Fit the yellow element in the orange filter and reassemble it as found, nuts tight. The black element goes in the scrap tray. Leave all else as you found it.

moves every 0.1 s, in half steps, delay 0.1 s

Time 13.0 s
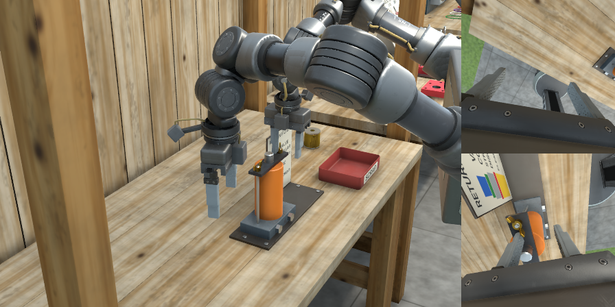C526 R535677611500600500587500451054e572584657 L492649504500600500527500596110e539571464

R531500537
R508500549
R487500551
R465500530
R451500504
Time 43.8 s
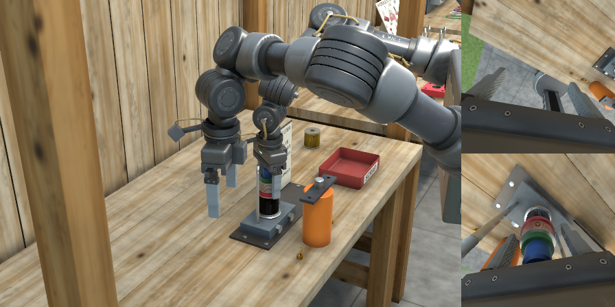C526 R521702608500600500464500593078e560602645 L492649504500600500527500596110e539571464

R500500500500500500469
hold
hold
hold
R500496500
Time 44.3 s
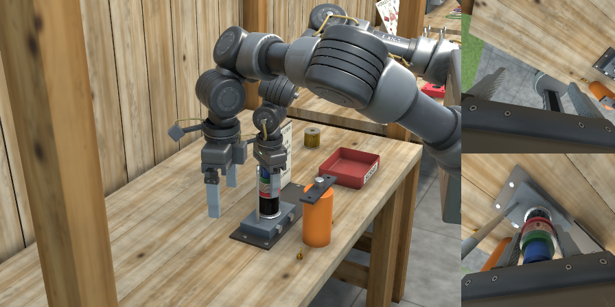C526 R521702608500600500464500593057e560602645 L492649504500600500527500596110e539571464

R500478500
R500454500
R500428500
R503406501e523434497
R502394504
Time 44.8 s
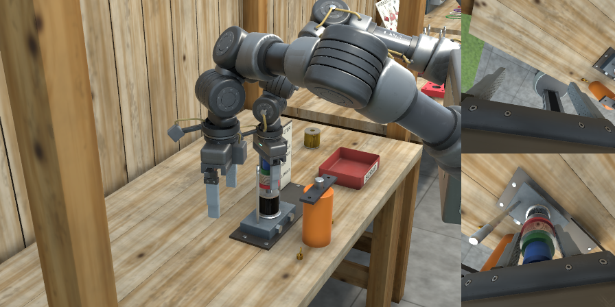C526 R520692608500600500464500593057e563593645 L492649504500600500527500596110e539571464

R498394510
R492414536
R484438564
R479466588
R475490598
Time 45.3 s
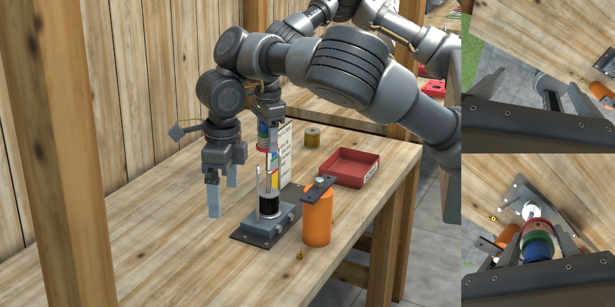C526 R518670617500600500464500593057e570581650 L492649504500600500527500596110e539571464

R474502605
R474502607
R475502604e502522530
R475506604e497526523
R475516604e493534518
